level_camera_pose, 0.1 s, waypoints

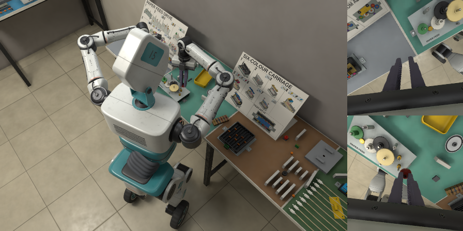R -12 1217 1060, -6 98 -19, 95 -1 -32, 11. L -220 1212 1223, 0 100 0, 30 0 -96, 19. Base. Camera 2150, -5 82 57, 100 6 0
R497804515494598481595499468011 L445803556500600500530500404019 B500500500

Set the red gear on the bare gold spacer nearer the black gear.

R495805519493598482594500467000 L445803556500600500531500405019
